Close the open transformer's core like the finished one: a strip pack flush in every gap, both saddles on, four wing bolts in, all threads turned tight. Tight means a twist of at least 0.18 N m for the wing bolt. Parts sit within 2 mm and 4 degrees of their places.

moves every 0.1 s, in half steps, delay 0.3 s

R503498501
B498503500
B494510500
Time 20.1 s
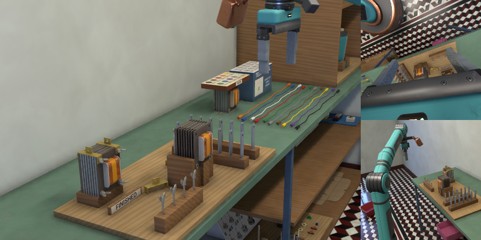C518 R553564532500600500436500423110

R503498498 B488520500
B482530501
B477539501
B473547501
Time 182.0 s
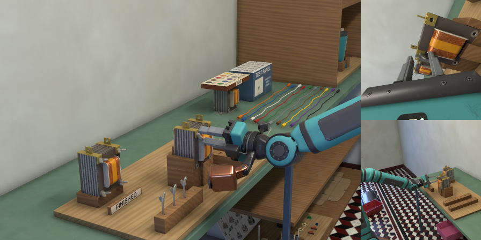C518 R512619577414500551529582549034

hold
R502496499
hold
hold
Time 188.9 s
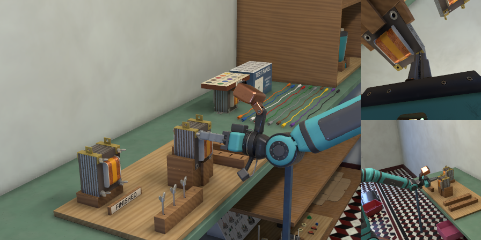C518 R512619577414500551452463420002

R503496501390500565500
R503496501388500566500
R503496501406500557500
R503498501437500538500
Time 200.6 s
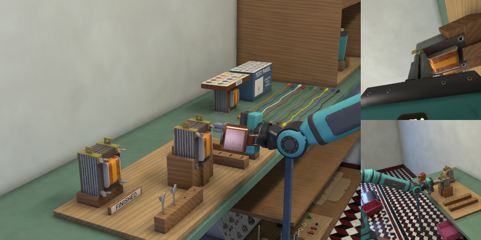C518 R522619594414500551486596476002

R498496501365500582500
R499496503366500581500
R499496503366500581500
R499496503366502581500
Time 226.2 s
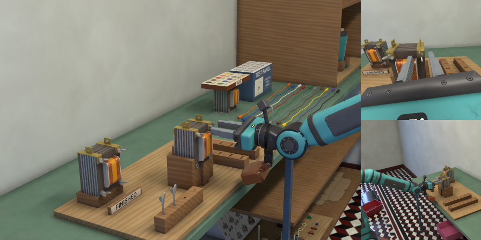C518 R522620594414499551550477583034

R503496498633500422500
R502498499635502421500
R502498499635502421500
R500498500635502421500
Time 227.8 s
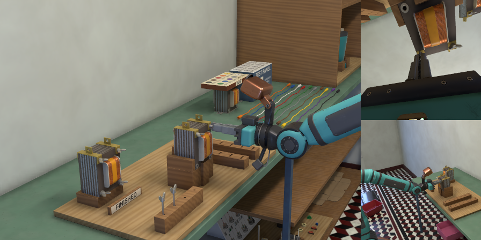C518 R522619594414500551449494414002

R502498499406500557500
R502498499401500560500
R500498500398500560500
R500498500396500561500
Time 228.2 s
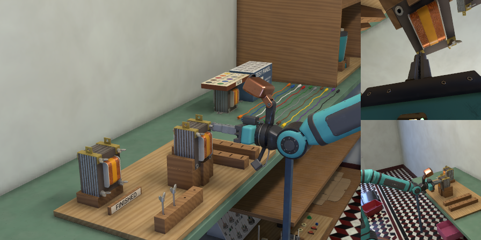C518 R522619594414500551451474417002

R500498500395500562500
R500498500414500551500
R500498500443500534500
hold
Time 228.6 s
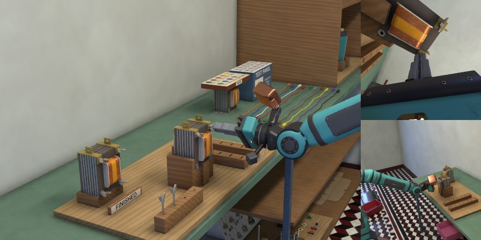C518 R522619594414499551471418450002

hold
hold
hold
R500498500497500502514
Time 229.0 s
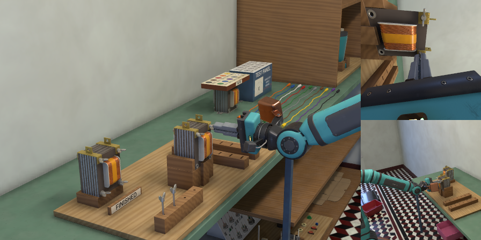C518 R522619594414499551486404476002

hold
hold
hold
R503496498
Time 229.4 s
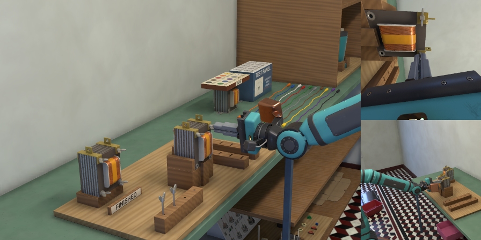C518 R522619594414499551487403478002

R515498490502500499500
R532498476505498494500
R535500452517494479500
R522500429531488457500
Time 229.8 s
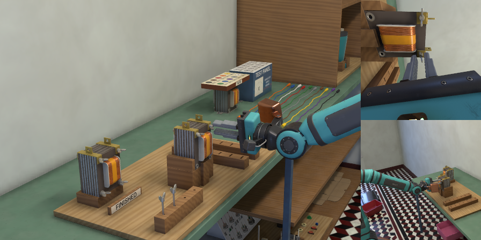C518 R521619594414499551488403479017

R499502416542480438500
R480506417549474426500
R470506424552468424500
R466506429554464422500
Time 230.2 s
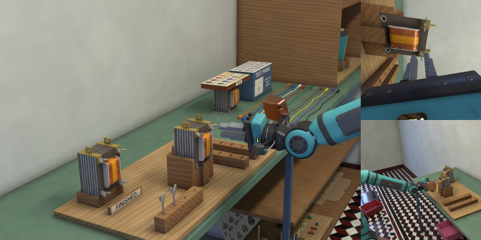C518 R525620587413506549477408469017

R473504446545468435500
R481502462533476453500
R489500473521484471500
R491498480514488481500
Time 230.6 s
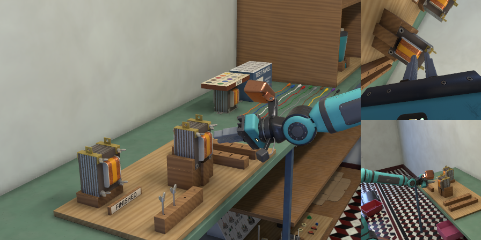C518 R521621575413529539452436441017

R493498483510488486500
R494498485508488487500
R495498486508488487500
R495498486508488487500
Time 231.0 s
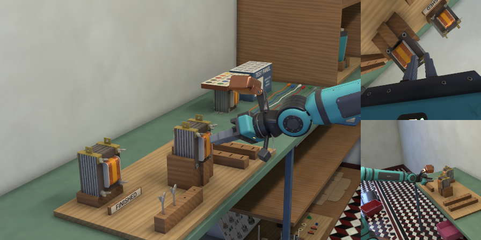C518 R519622571416540536448453429017

R495498489508490487500
R495500489510490486500
R494500485512488482500
R488500475522476468500
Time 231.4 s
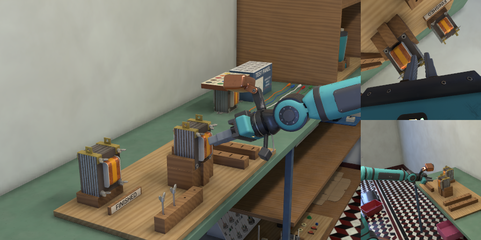C518 R518622569417544533449461424017

R481500462533462453500
R475502452540450441500
R472504449544442436500
R474502448541436436500
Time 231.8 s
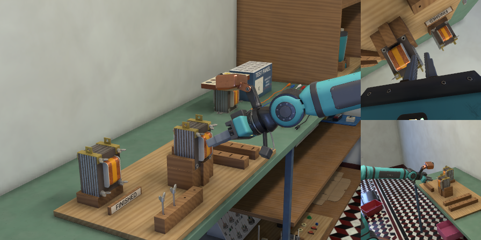C518 R516622567420551530451473417017

R473504446539432437500
R473502446535428438500
R471502447532426440500
R471502447527424440500
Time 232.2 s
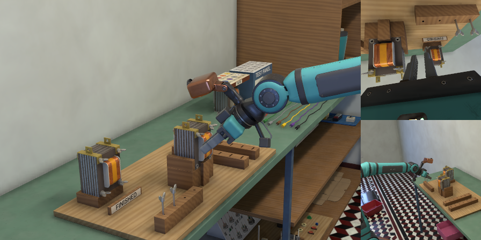C518 R512623559433571522476507403017

R470504445523422441500
R470504441519418443500
R467504438513418445500
R464504433510416447500
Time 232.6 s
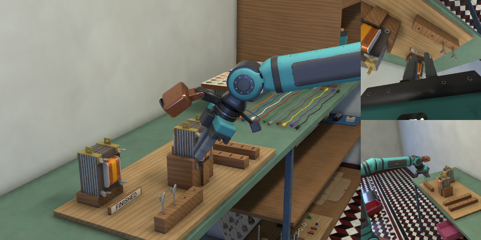C518 R507624551452587513520525405017

R459512433506418448500
R450536444502430453500
R445560462499448460500
R455574480496470469500
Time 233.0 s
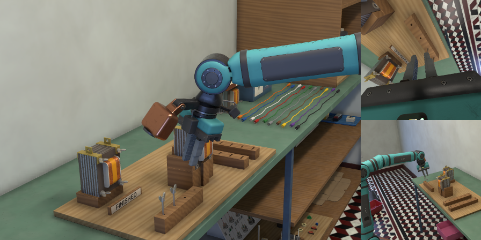C518 R502625541476597505565520427017

R471568493495486479500
R487546499
R496522501499498496500
hold
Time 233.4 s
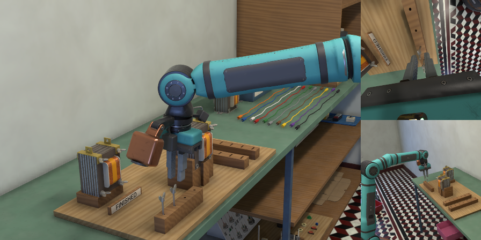C518 R494634535496600501585504448017

hold
R503498501
hold
hold
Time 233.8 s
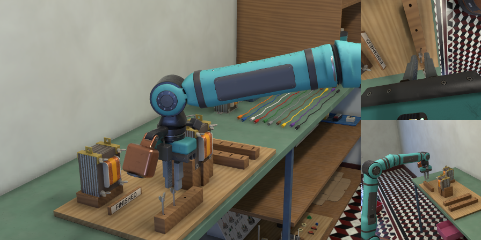C518 R493638535500600500586500449017

hold
hold
R504496502
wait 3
R502498499500500500483
hold
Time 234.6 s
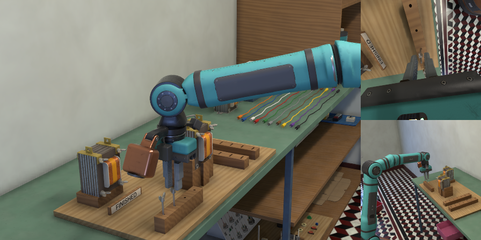C518 R493638536500600500586500449017

hold
R503482501
R503458501
R511426505500500507500
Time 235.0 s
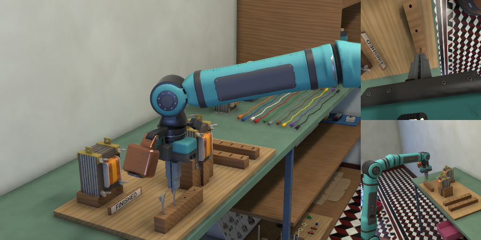C518 R493638536500600500586500449002

R524400510500498517500
R545406523504494534500
R568430536507490553500
R586464548513488569500
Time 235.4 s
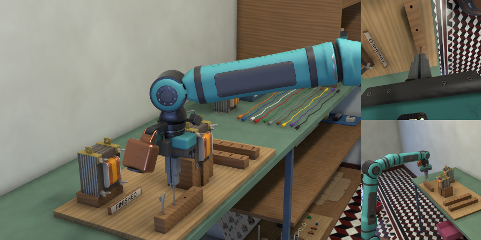C518 R493634536500600500586501449002

R595494551520486579500
R600514551526484584500
R599532549535486587500
R596542546545488588500
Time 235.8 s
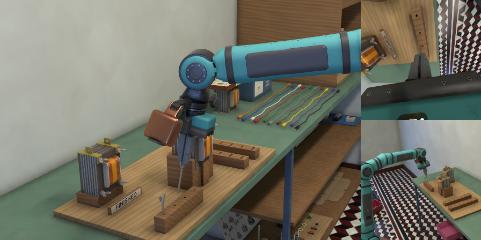C518 R501622540477597502586521453002

R591550545553492585500
R583554540558498579500
R573556540560502570500
R563556539562508562500
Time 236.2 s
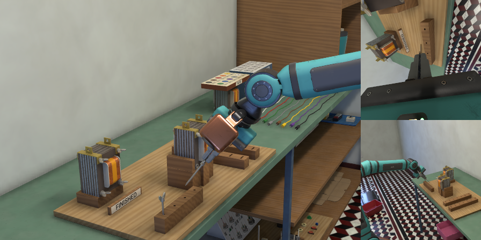C518 R515626548436576512570563466002

R555554545564512555500
R547554562570522549500
R536548570567526542500
R511534565551524528500
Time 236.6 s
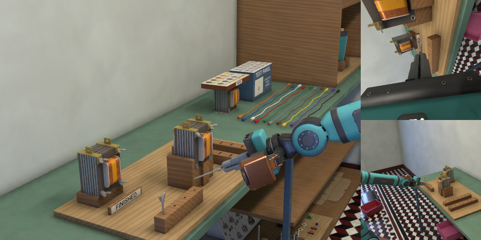C518 R526634554413539529538592491002

R492518552
R485504532
hold
hold
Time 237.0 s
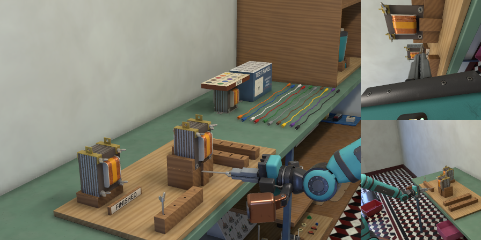C518 R531642564411505546517596521002

hold
R500498500
hold
hold
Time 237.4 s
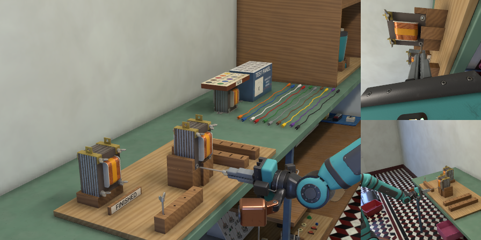C518 R529643568413500550515596525002

hold
R501498497
hold
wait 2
R497498499502500503500
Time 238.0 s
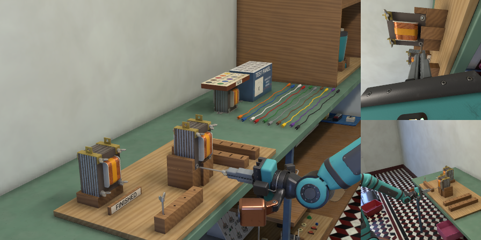C518 R529643567413500550515596525002

R494498499503500505500
R489498502
R489498505501500504500
R490498507
hold
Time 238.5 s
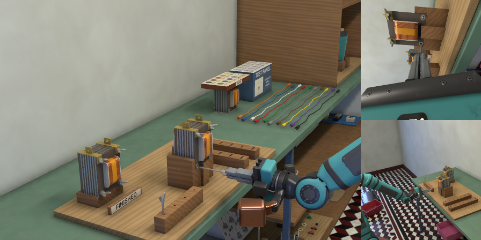C518 R528643567413499550514596526002

R498498501
hold
hold
R493496504
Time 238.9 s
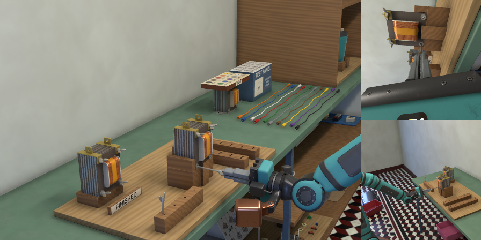C518 R527643568413497550512596526002

R483496511
R467498520
R454498529
R445498533
R443498534
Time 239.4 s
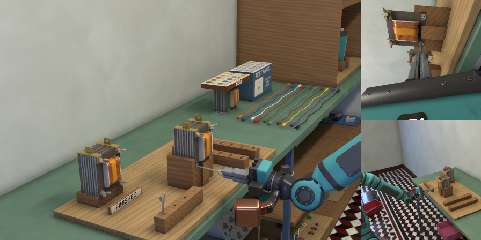C518 R526643569413497550512596526002

R450496529
R459498525
R471498517
R480498513
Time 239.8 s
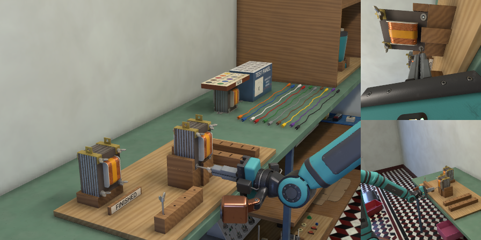C518 R518643573413497550512596526002

hold
hold
hold
R497498502501502497500
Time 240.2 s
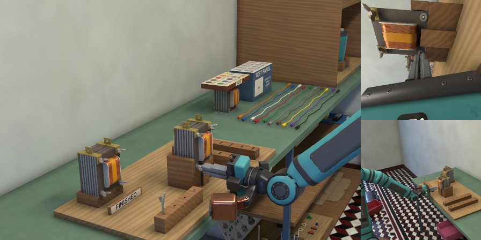C518 R513643577413497550512596526003

R500498500498504494512
R502498499
hold
R506498498
hold
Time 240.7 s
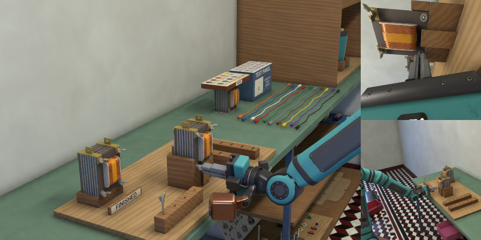C518 R512643577414498550513596526010

R501498502
R499496503500500500486
hold
hold
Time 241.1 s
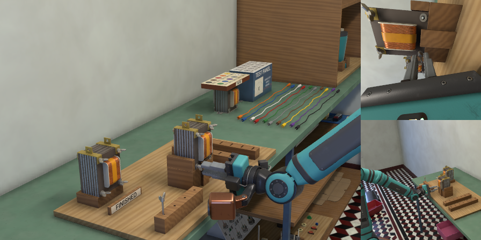C518 R512643577414500551515596525014

R500498500
hold
R498498501
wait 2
R499498503461500524500
R499498503419500548500
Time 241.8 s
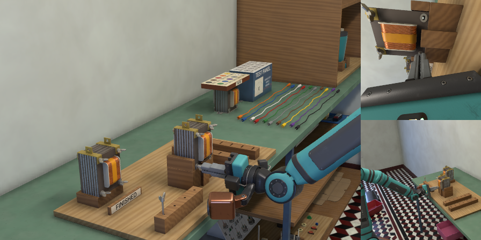C518 R512643577414500551515596525002

R499498503386500568500
R498498501373500577500
R498498501368500580500
R498498501366500581500
R498498501365500582500
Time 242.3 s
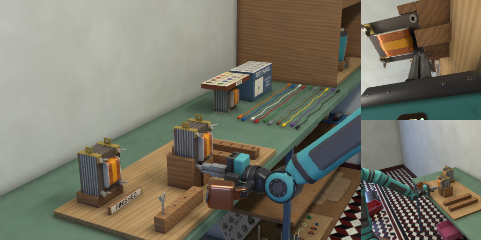C518 R512643577414500551497600495002

R499498503365500582500
R499498503365502582500
R499498503365502579500
R498498501365500579500
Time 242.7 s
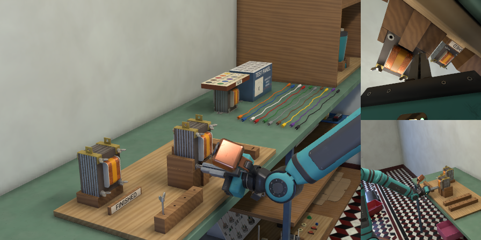C518 R512643577414500551457555428002

R498498501365500579500
R498498501365500579500
R498498501365500579500
R498498501364500581500
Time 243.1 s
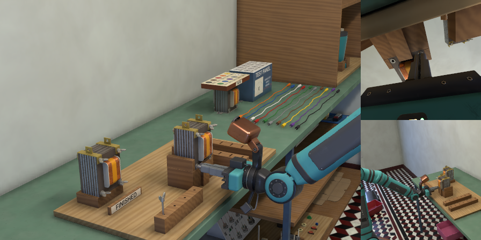C518 R512643577414500551449486415002

R498498501364500581500
R498498501364500581500
R498498501370500576500
R500498500406500557500
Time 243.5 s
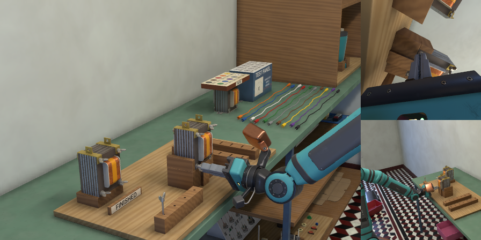C518 R512643577414499551472417452002

R500498500445500533532
R500498500476498514500
hold
hold
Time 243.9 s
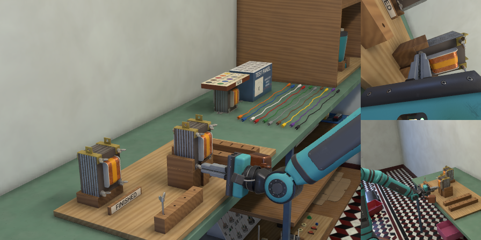C518 R512643577414499552513403520002

R504498499505500497500
R504498499539500476500
R504498499579500453500
R503496498610500435500
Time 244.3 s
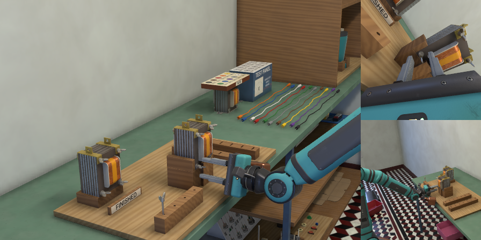C518 R512643577414500551516405527034

R503498498625500425500
R503498498631502423500
R502498499635500421500
R502498499635500421500
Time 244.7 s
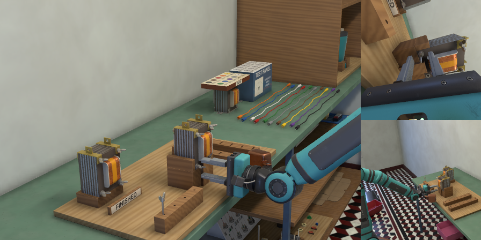C518 R512643577414500551498400496034

R502496499634500419500
R503496501635500421500
R503496501635500421500
R503498501635500421500
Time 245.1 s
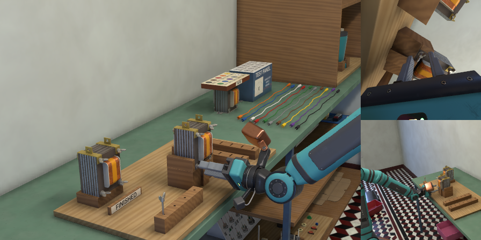C518 R512643577414500551461436434034

R502498499634500419500
R502498499634500419500
R502498499627500423466
R502498499594498443500
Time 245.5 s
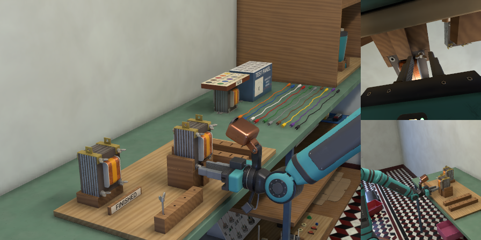C518 R512643577414500552449514415034

hold
hold
R502498499500500500500
R502498499462500523500
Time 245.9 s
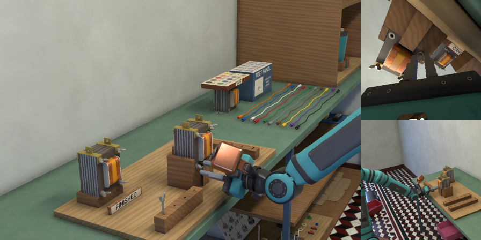C518 R512643577414500552468580448007

R502498499422500546500
R502498499390500565500
R500498500375500575500
R500498500368500580500
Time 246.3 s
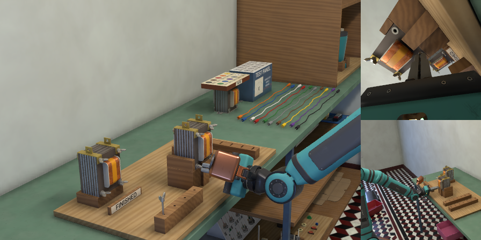C518 R512643577414500551469580449002

R500498500366500581500
R500498500365500579500
R503498501365500579500
R503498501365500579500
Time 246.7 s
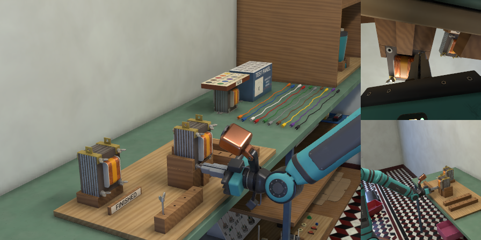C518 R512643577414500551451527417002

R503498501365502579500
R503498501365502579500
R501498502365500579500
R501498502365500579500
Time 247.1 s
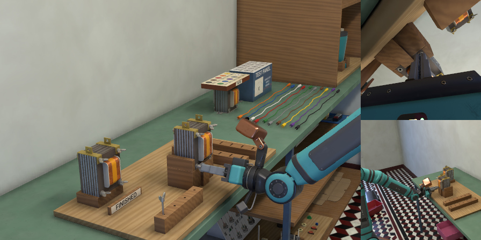C518 R512643577414499551457447427002

R501498502372500575500
R503498501405500555500
R503498501444500531532
R503498501476500514500
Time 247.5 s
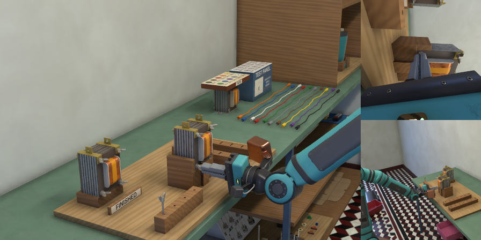C518 R512643577414499551492401485002

hold
hold
R502498499507500496500
R502498499539500476500
